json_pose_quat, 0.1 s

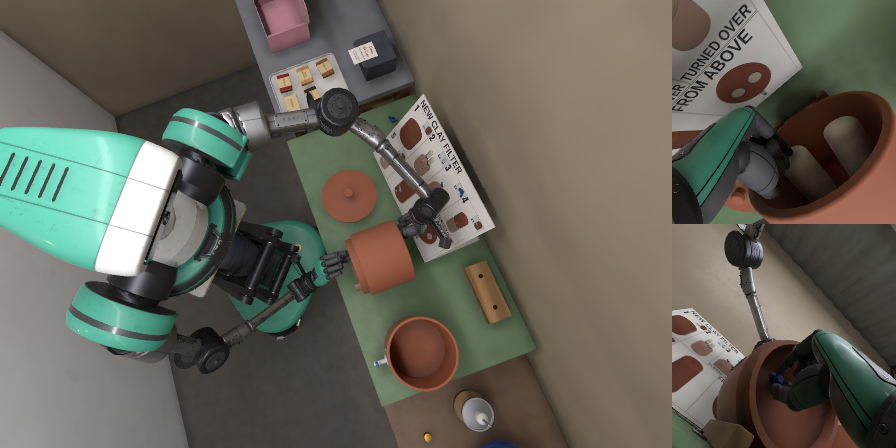R 384 129 100, 74 68 0, -12 13 98, 8, tips 15 30 125, 15 63 126, 6 44 74, -9 41 66, -21 39 59. L 493 227 105, -60 -57 -56, -41 -38 83, 0, tips 21 -44 80, 17 -50 125, 6 -43 74, -10 -40 66, -22 -39 60. Base. Camera 498 0 1191, -17 18 -97, 92 38 -9
{"right": {"position": [0.384, 0.129, 0.100], "rotation": [0.343, 0.225, 0.670, 0.619], "gripper": 0.008, "thumb": [0.015, 0.030, 0.125], "index": [0.015, 0.063, 0.126], "middle": [0.006, 0.044, 0.074], "ring": [-0.009, 0.041, 0.066], "little": [-0.021, 0.039, 0.059]}, "left": {"position": [0.493, 0.227, 0.105], "rotation": [0.431, 0.811, -0.352, -0.181], "gripper": 0.000, "thumb": [0.021, -0.044, 0.080], "index": [0.017, -0.050, 0.125], "middle": [0.006, -0.043, 0.074], "ring": [-0.010, -0.040, 0.066], "little": [-0.022, -0.039, 0.060]}, "base": [0.000, 0.000, 0.000]}

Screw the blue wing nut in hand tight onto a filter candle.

{"right": {"position": [0.383, 0.128, 0.100], "rotation": [0.377, 0.181, 0.682, 0.600], "thumb": [0.015, 0.031, 0.124], "index": [0.015, 0.062, 0.125], "middle": [0.006, 0.044, 0.073]}, "left": {"position": [0.492, 0.226, 0.105], "thumb": [0.021, -0.045, 0.080], "index": [0.017, -0.053, 0.125], "middle": [0.006, -0.043, 0.075], "little": [-0.022, -0.038, 0.060]}}
